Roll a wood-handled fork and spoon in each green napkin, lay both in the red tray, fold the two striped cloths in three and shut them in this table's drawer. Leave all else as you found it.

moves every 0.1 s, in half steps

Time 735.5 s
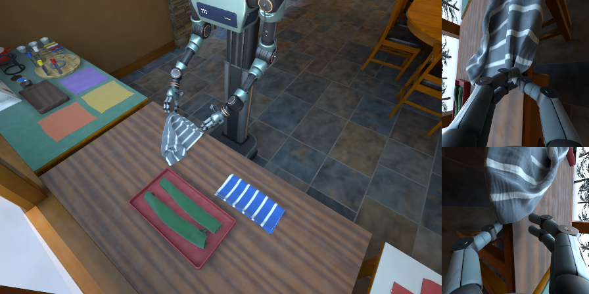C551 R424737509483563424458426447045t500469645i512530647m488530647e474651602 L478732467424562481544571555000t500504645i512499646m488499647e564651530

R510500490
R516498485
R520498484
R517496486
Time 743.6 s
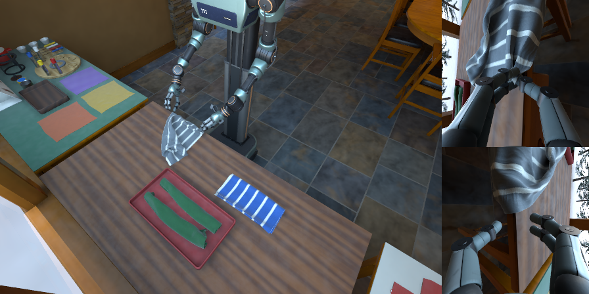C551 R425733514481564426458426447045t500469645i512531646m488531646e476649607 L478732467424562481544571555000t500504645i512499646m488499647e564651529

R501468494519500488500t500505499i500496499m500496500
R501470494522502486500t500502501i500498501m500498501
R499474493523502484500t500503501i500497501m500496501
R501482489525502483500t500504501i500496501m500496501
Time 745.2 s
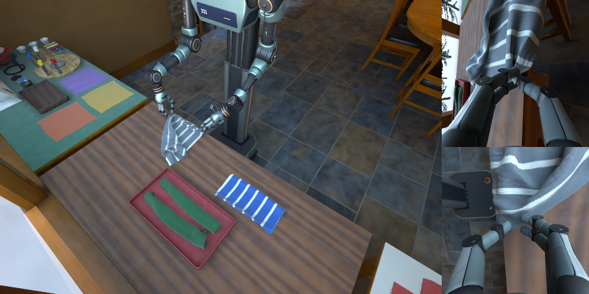C551 R426730499524596486438504421015t500484645i512516646m488516646e460657570 L478732467424562481544571555000t500504645i512499646m488499647e564651530

R502516499505500496500
R501510502
R501506502
R500502500
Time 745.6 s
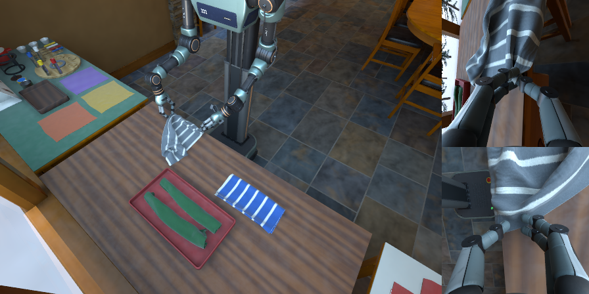C551 R426732499525596486438505422017t500482646i512517647m488516647e458657568 L478732467424562481544571555000t500504645i512499646m488499647e564651530

R499502498
R496502498m500501500
R493500495
R491500495
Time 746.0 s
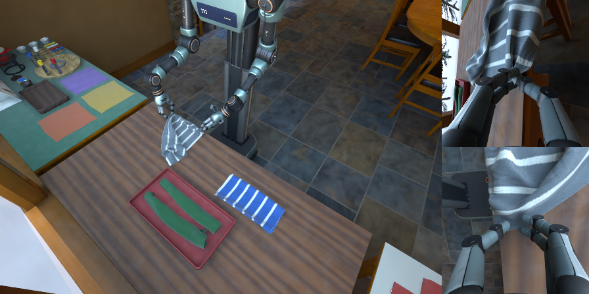C551 R425732498525596487438505422017t500482646i512517647m488515646e458657567 L478732467424562481544571555000t500504645i512499646m488499647e564651529

R491500492m500503501
R491500492m500504501
R491498492
R491498495
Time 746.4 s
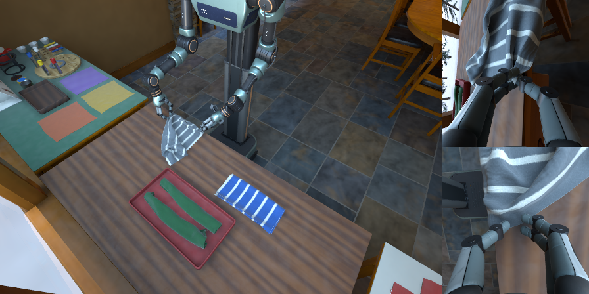C551 R423732496525596486438505422017t500482646i512517647m488516646e456657565 L478732467424562481544571555000t500504645i512499646m488499647e564651529

R493500495m500504501
R498496501497500502500
R503486508489500509500
R510474515484500512500m500501501
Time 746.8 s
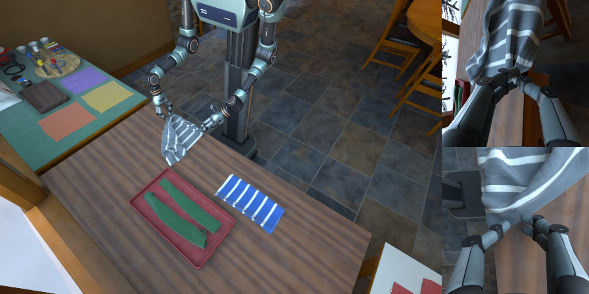C551 R422731496521596482438499421019t500482646i512517647m488519647e456657567 L478732466424563481544571555000t500504645i512499646m488499647e564651530

R515462519483500514500m500499500
R514466517486500511500m500498500
R507482509
hold
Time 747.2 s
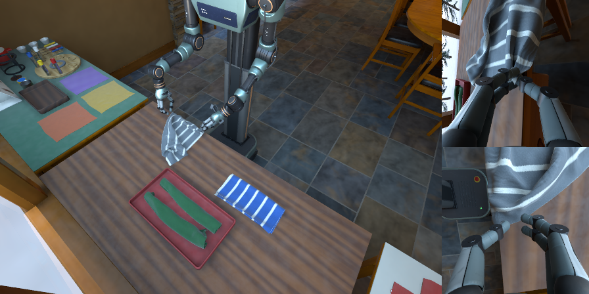C551 R424726499515595474438489422018t500482646i512517647m488518647e463657575 L478732467424562481544571555000t500504645i512499646m488499647e564651530

hold
hold
R501498502
R508500501495500504500
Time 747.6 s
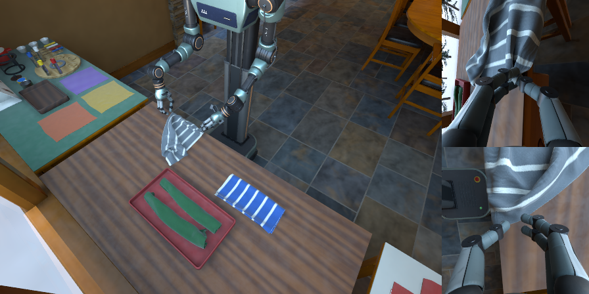C551 R424726499515596475438489422018t500482646i512517647m488517647e463657575 L478732467424563481544571555000t500504645i512499646m488499647e564651529

R517506499485500510500
R522510498478500514500
R522512498475500517500
R517510499475500517500
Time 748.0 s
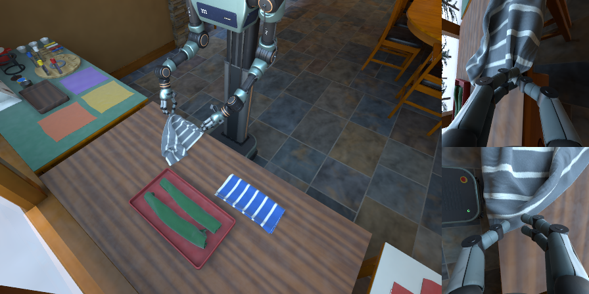C551 R428728498506592460441471425018t500482646i512517647m488517647e471656581 L478732467424562481544571555000t500504645i512499646m488499647e564651529

R513510500475500517500
R508510501481500515500
R504510502491500507500
R501510502
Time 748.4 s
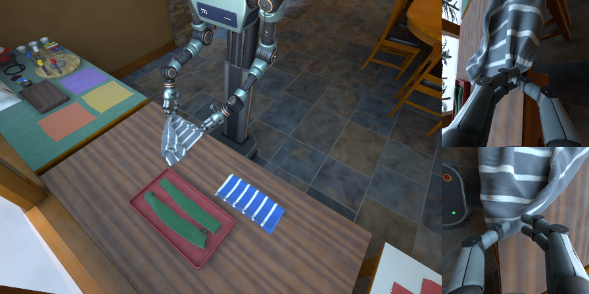C551 R429730498499587451443459428018t500482646i512517647m488517647e476655586 L478732467424562481544571555000t500504645i512499646m488499647e564651529

R500512500
R500510500
R500506500
R500504500
